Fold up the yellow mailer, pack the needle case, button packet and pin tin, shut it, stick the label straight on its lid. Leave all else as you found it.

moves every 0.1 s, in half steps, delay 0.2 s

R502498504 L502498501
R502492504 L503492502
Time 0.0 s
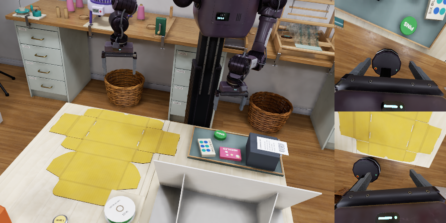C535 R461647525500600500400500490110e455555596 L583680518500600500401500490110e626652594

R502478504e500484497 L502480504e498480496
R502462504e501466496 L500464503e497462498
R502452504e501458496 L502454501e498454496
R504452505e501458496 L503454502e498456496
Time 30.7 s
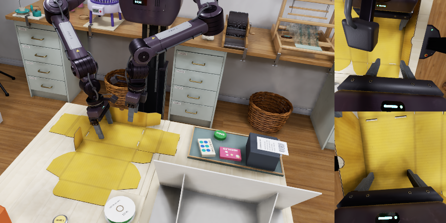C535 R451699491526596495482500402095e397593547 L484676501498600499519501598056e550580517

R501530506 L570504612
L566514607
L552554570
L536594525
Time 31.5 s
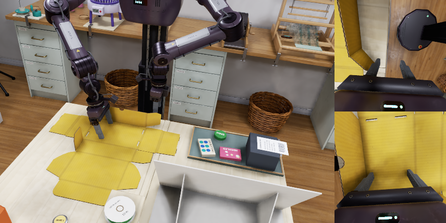C535 R451699491526597495482500402095e397593547 L505693521500600500519500598056e569588523

L493500431488500503500
L476500436485500503500
L455500447485500503500
L439500461486500502500
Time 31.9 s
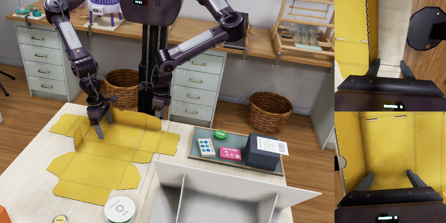C535 R451699491525597495482500402095e397593547 L503694505498599490519510598056e568588523

L429500480
L426500501502500501500
L435500515510500500500
L450500525518500496500e436504494
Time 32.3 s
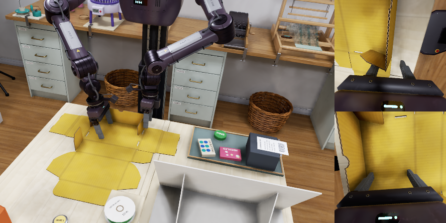C535 R451699491525597495482500402095e397593547 L490694502497599487519514597056e556591520

L469500527518500496500
L486498522515500497500
L497500513
L501500506
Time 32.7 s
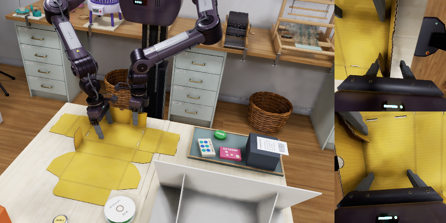C535 R451699491526596495482500402095e397593547 L482694508500600500519500598056e547591520

hold
hold
hold
hold
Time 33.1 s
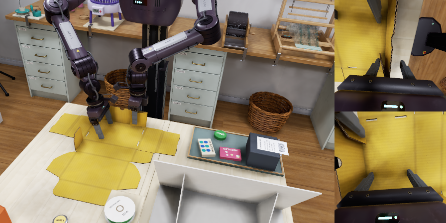C535 R451699491526597495482500402095e397593547 L482694508500600500519500598056e547592520

L502502497
L502504494
hold
L500502497
hold
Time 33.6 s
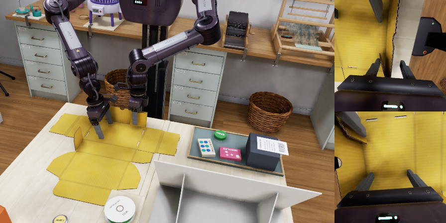C535 R451699491526597495482500402095e397593547 L482694508500600500519500598056e546592520

hold
L497492485
L492484468
L488470463
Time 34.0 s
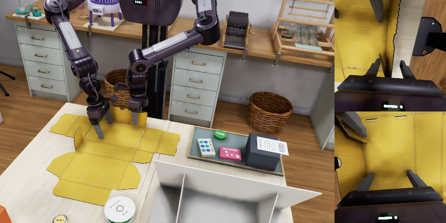C535 R451699491526597495482500402095e397593547 L481693505500600500519500598056e546591519

L486462466
L490466474
L495472481
L500474490
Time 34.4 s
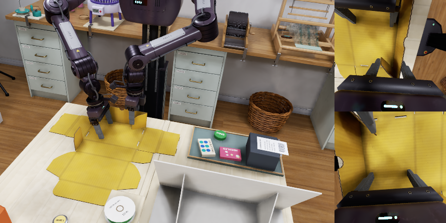C535 R451699491526596495481500402095e397593547 L479687500500600500519500598057e543588518

L502474494500498500500
L508466483499488502500
L514458465496476502500
L526472434491450505500
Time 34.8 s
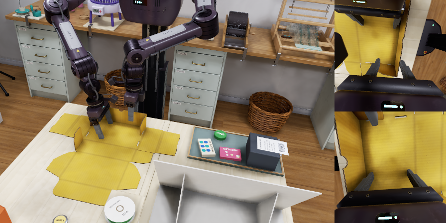C535 R451699491526596495481500402095e397593547 L479680497500600499515501599056e545585518

L535494406488426509500
L541508395489414511500
L538514398488410516500e515516504
L533522412488410521500e524522508
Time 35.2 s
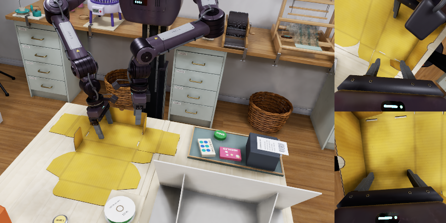C535 R451699491526597495481500402095e397593547 L486677479496599490465508593056e550585518

L531530420490410525500e525536514
L531540428492412529500e521542516
L529548434492416529500e515542517
L520554455494440521500e499538514
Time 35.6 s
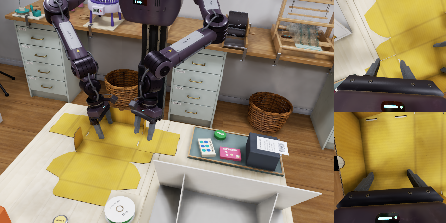C535 R451699491526597495481500402095e397593547 L493683460489597478412501548056e554592520

L511554476494468511500
L501534488496488505500
L500514497499496502500
hold
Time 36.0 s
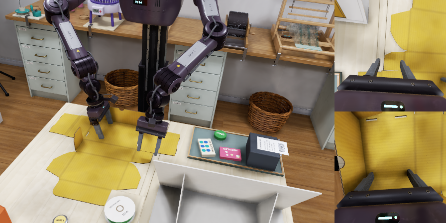C535 R451699491526597495481500402095e397593547 L496693453487595471402492519056e554598523

L500504500
hold
hold
L500500500
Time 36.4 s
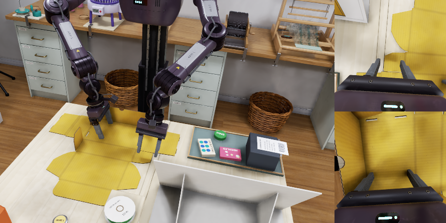C535 R451699491526597495481500402095e397593547 L496694454487595471402492519056e553599523

hold
L501508498
L497522498
L493530499
L493524499
L492516501
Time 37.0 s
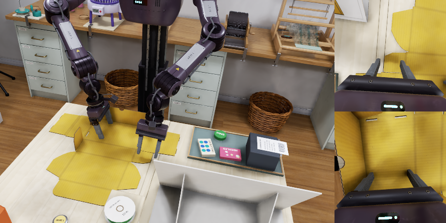C535 R451699491526597495481500402095e397593547 L495697454487595471402492519056e551600524

L488508503
L484508505
L482506504
L484502505
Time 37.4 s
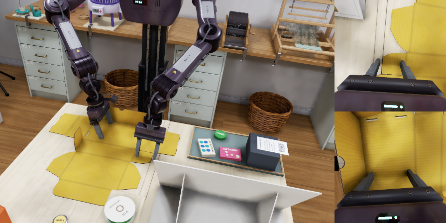C535 R451699491525597495481500402095e397593547 L495699453488595470402494518057e549601524

L485498503
L492492501
L492486501501500506500
L492482501502500507500
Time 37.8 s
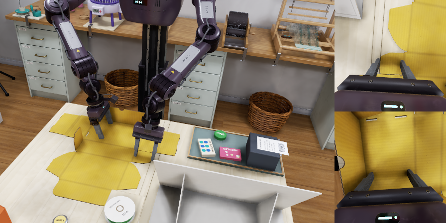C535 R451699491526597495481500402095e397593547 L493698454488595471402494519057e548601524

L489476501502502507500
L485470503501502508500
L482466504501500508500
L474466505501500508500
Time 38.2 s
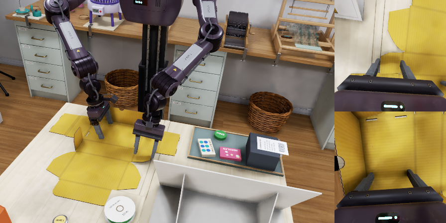C535 R451699491525597495481500402095e397593547 L493693454485595471402490519057e552599523

L464468507501502508500
L453474509503502510500
L440484512503502510500e476494494
L428498515503502510500
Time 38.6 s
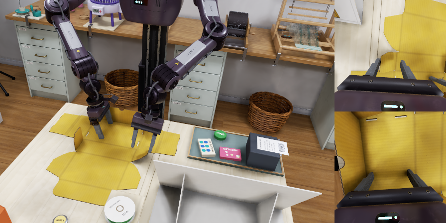C535 R451699491525597495481500402095e397593547 L489686455481594472403486518057e553597522

L419514516503502512500
L422538516505502514500
L442534506503500512500
L458524508500502510500
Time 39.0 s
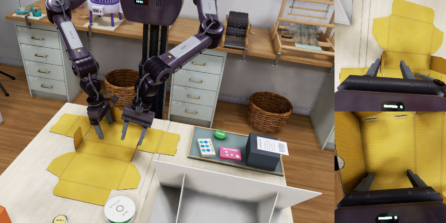C535 R451699491525597495481500402095e397593547 L476685458477594473403481518056e544599522

L471530508
L479532504500500503500
L486532502
L492526501
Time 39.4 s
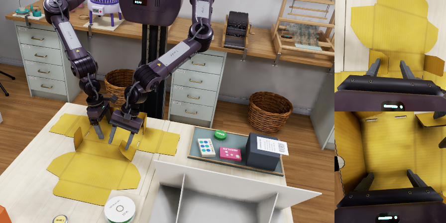C535 R451699491526597495481500402095e397593547 L467692459472592474405477519056e538602524

L497516500
L500504500
L503492500
L511478499
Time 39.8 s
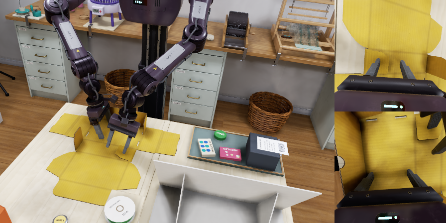C535 R451699491526597495481500402095e397593547 L466695459472592474405477519056e535603525

L519464495
L531464493500500500500
L537472491500500497500e531480489
L544494486500500487500
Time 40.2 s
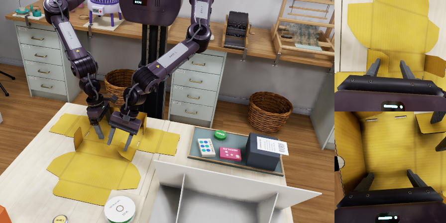C535 R451699491526596495481500402095e397593547 L468690459472592474405476519056e542601523

L548518474501500476500
L549534470503502467500
L543530470502502468500
L523516483501500483500
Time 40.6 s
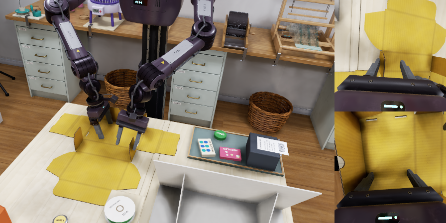C535 R451699491525597495481500402095e397593547 L479690455484595474402489519056e536597522

hold
hold
hold
L503500500
